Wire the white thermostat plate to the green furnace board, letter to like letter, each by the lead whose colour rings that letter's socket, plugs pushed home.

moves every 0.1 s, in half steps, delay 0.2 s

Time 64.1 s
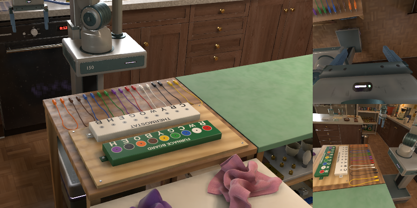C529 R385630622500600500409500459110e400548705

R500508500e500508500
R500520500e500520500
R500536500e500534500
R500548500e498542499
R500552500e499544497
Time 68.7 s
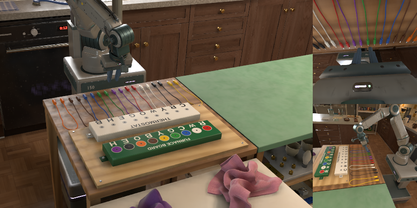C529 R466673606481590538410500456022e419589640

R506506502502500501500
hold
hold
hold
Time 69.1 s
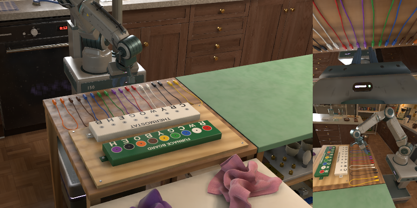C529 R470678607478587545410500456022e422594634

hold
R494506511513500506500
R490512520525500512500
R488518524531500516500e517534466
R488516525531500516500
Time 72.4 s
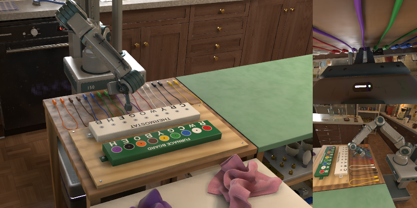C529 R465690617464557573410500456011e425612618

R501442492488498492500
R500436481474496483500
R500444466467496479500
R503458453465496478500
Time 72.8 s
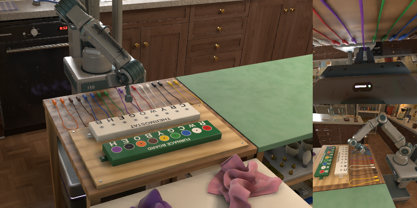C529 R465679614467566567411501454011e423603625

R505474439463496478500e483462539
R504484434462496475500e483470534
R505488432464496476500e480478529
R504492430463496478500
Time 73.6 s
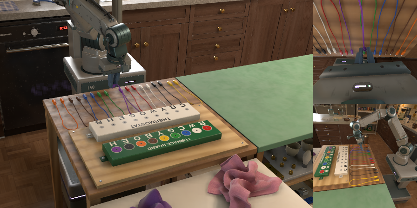C529 R467671589491597522415504447011e415592637

R503494432461496477500
R503492432461496477500
R505492430464496476500
R504494430464496476500
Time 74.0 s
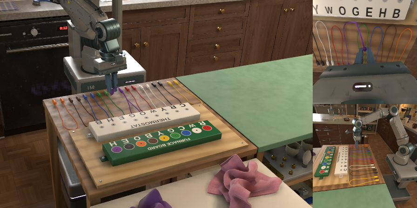C529 R468669574508599494418504443011e408591642

R503494432461496477500
R505492432463496478500
R506496428469496480500
R505502426474498483500
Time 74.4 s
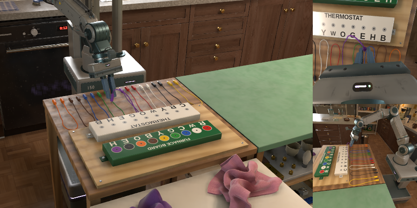C529 R469668559526591468420502440011e401593644

R506516435484500491500
R508530448493500496500
R508534463498500499500
R502530480
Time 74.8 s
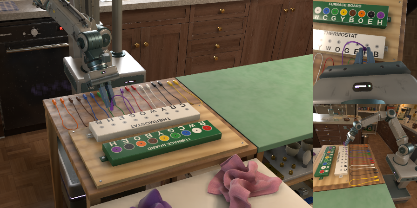C529 R471670544536582455421500438011e398600637

R502518494
R501506498
hold
hold
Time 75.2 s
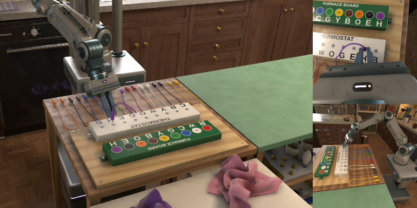C529 R471675541536582455421500438011e399603634

hold
R502502501
R505504497
R506506495
R503508497
R500510500
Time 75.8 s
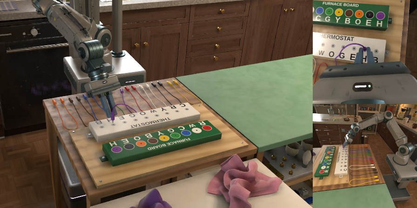C529 R472675540535582455421500438011e400603633

R499512502
R500512500
R500512500
R500512500
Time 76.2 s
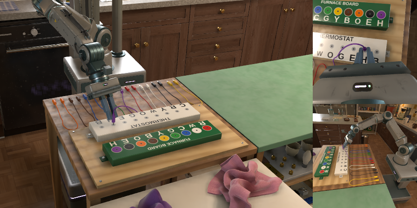C529 R472677540535582455421500438011e400604633

R500514500
R500516500
R500518500
R500520500
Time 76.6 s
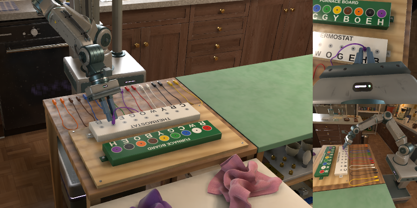C529 R472679540536582454421500438011e400604633

R500520500
R501524498
R501530498
R501502498502500501500
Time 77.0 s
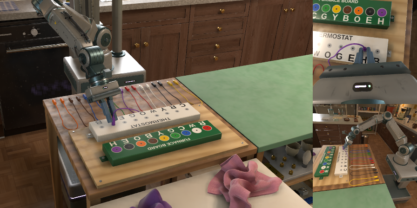C529 R472680540536581454421500438011e400604632

hold
hold
hold
hold
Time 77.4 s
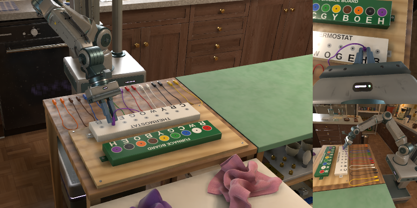C529 R472680540536581454421500438011e400605633

hold
R500498500502500501500
R500496500
hold
hold
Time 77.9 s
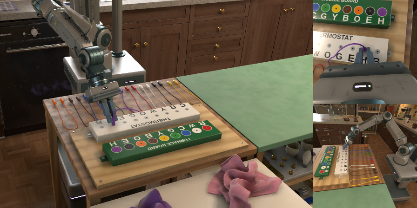C529 R472680540536582455421500438011e400605632

R500500500
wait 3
R500500500500500500511
hold
hold
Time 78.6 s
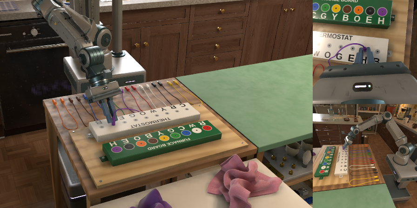C529 R472680540536582455421500438011e400605632

R499500502
R496492505
R489474513
R481454526501500503500
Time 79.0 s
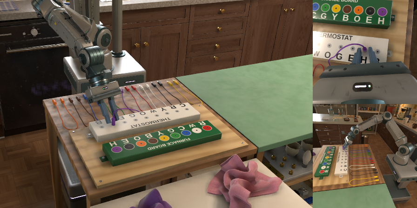C529 R472680540536582455421500438022e400605632

R476442541507502504500
R478442556517506507500
R488458572529510514500
R499480584538512518500
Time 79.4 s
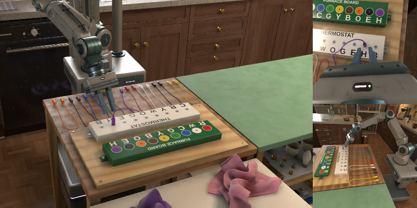C529 R469672546534583456421500439022e397600639

R509502589543512522500
R513514590543514522500
R518520590543514522500
R520520590543514522500
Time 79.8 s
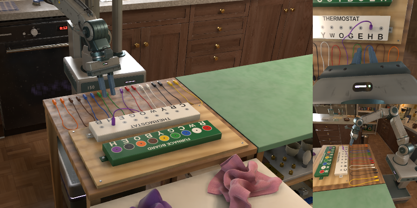C529 R468667565517596480415505448022e405591643

R518522590543512522500
R518522590543512522500
R518522590544514520500
R518522590542514520500
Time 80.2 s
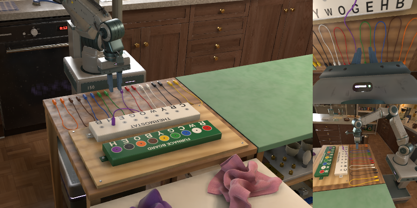C529 R471671582503600506410505457022e412590641

R517520585539512521500
R516518576534510517500
R512514561525508512500
R507510544515506507500
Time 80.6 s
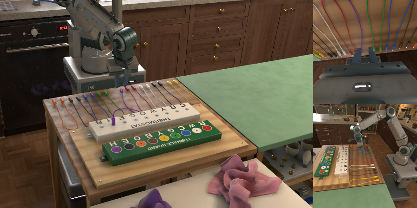C529 R474675601490593536405502467022e418593635

R503506522
R501502504502500501500
hold
R500500500
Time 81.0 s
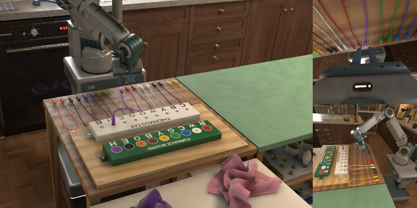C529 R476678611486587548404500472022e420595633

Re505494504
hold
hold
hold
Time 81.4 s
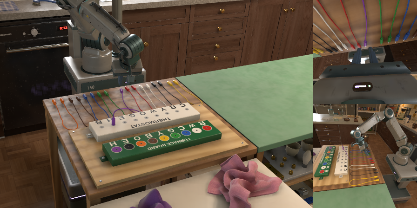C529 R476678611486586548404500472022e420595633

R496506511513502504500
R493514521527504507500
R491520522533506508500
R490520524533506508500
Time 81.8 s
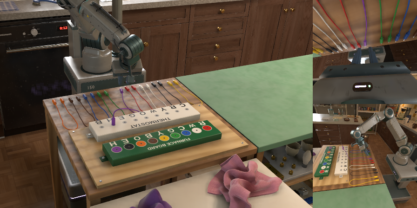C529 R476678612485585551404500472022e421595632

R491522522533504508500
R494526519531504508500
R495532515525504506500
R496532513518502504500
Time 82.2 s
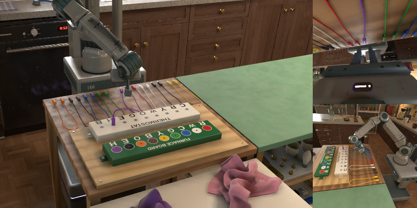C529 R474683617483566573403500476022e421608622

R498530508508502502500
R499524504
R499514502500500500500
hold
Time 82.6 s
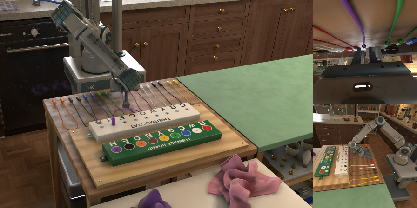C529 R473689619482557580402500478022e421613618

hold
R500502500500500500478
hold
hold
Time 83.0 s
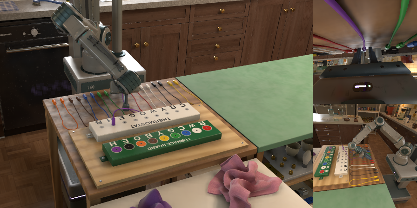C529 R473690620482557580402500478022e421614618

R498502499498500499500
R498490499
R498468499
R500444494493498496500e500458527
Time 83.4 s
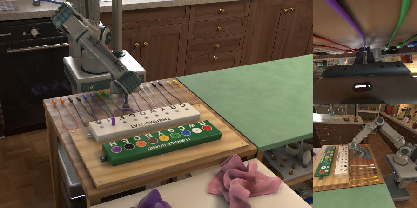C529 R473690619482557580402500478011e421614618

R502430482481492488500
R502432467470488482500
R500444448464488480500
R500460433463486478500
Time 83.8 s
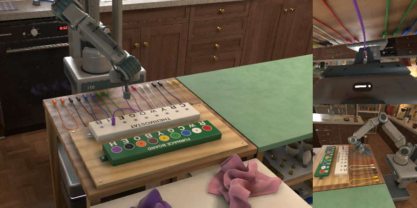C529 R473678617483566573403504474011e421606623

R502472427463486478500
R503478425463486478500
R502482423463486478500
R502482421463486478500e486486519
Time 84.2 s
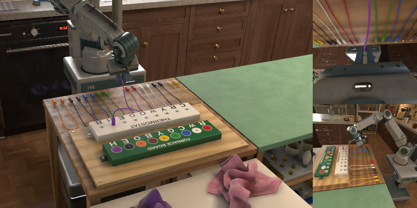C529 R473670600491587548409511461011e417598631

R502482421463488478500
R502482423463488478500
R502482423463486478500
R502482423461486477500
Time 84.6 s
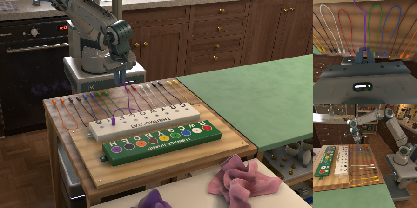C529 R474666585501597525414514450011e415596633

R502482421461486477500
R500482422463488478500
R502482421463488478500
R502482423463486478500
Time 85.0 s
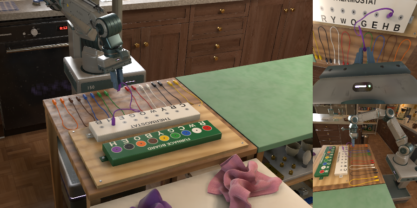C529 R474662568516599498423512438011e409597635

R502482423463486478500
R502484421463488478500
R505488418463488478500
R508494408472490483500
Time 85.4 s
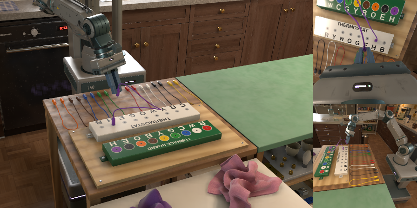C529 R475658551534591475431505428011e402601635

R514498391
R521506381
R523512381
R517524394
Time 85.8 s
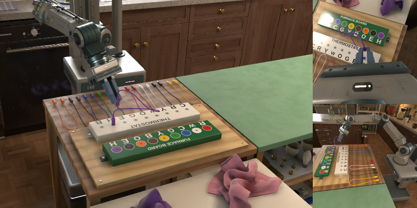C529 R477656529544582464436501423011e401611627

R509546413
R501562437
R493566464
R490558484
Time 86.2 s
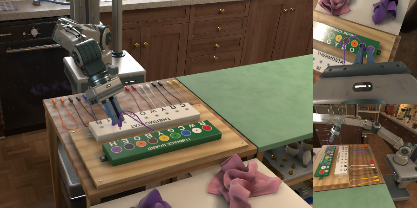C529 R480663508544582464436500423011e422627612

R492546493
R495530496
R498514499
hold
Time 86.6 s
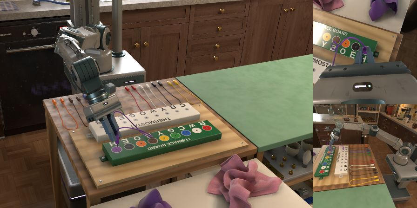C529 R478675504544582463436500423011e424635608

hold
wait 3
R499498497
R499500497
R501506498
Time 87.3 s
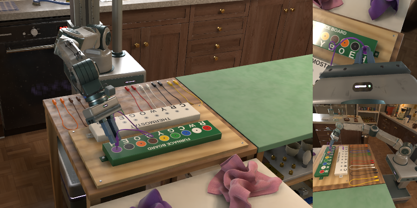C529 R478675504544582463436500423011e424636608

R500510500
R500512500
R500512500
R500514500
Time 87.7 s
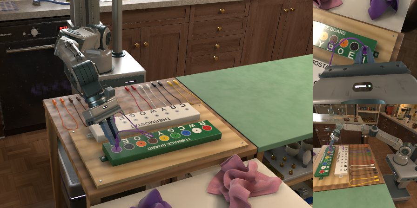C529 R478677503544582463436500423011e424636608

R500518500
R500522500
R500520500
R500526500
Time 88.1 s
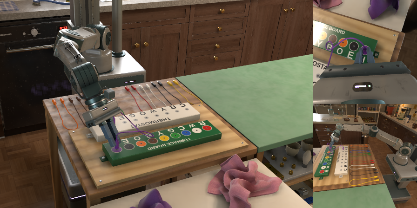C529 R478678503544582463436500424011e423637608

R500530500
R500532500
R501504496500500500500
R501496498502500501500
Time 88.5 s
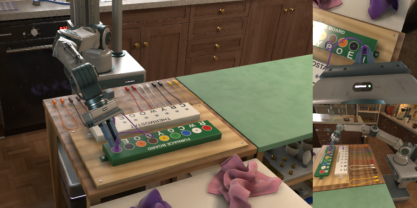C529 R478679504545581462435500424011e422637608

hold
hold
hold
hold
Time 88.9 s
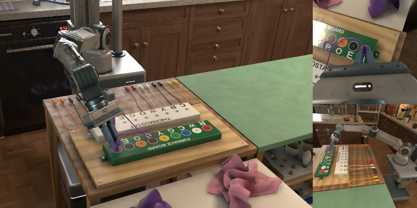C529 R478679503544582463436500424011e423638608

R500500500500500500500
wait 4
R500500500500500500511
hold
hold
hold
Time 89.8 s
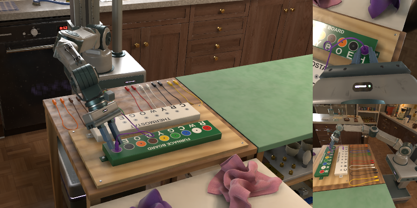C529 R478679503544582463436500424022e423638608

R494490505
R486472512
R476450524
R473434538
R481432559503500503500
